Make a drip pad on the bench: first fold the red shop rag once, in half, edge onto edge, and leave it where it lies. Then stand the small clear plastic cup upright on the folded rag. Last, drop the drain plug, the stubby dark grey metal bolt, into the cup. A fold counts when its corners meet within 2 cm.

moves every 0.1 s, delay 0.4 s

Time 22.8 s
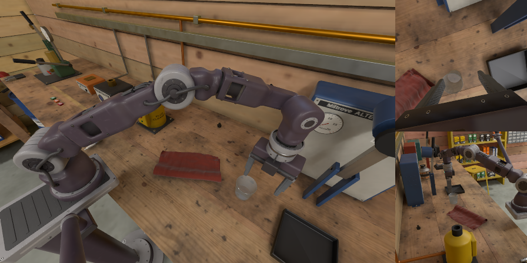C544 R549611308500600500576500435088e489531317

R499521500
R500514500
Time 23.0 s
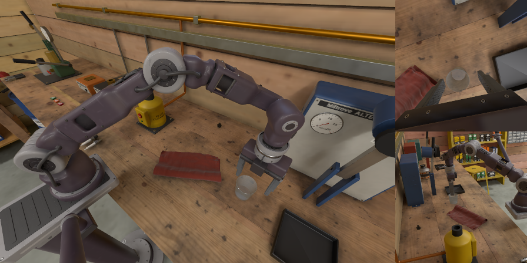C543 R543616303501600500575499433085e485528314

R500507500
hold
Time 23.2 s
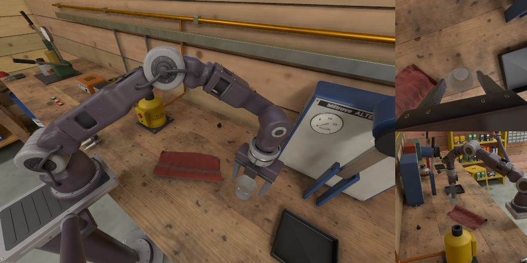C543 R541621304501600500575499434082e485529317

hold
R500500501500500500497
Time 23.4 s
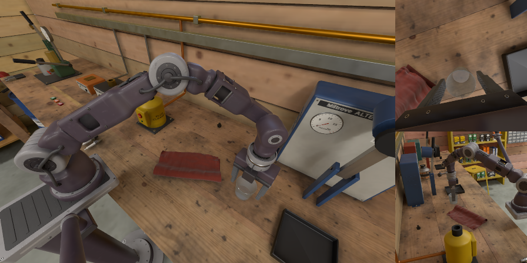C543 R541626303500600500575499433082e486532317

R500500501500500500496
hold
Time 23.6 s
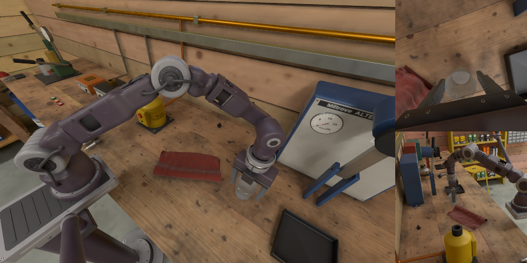C543 R541628303500600499575500433082e487533317

hold
hold
R500500500500500500497
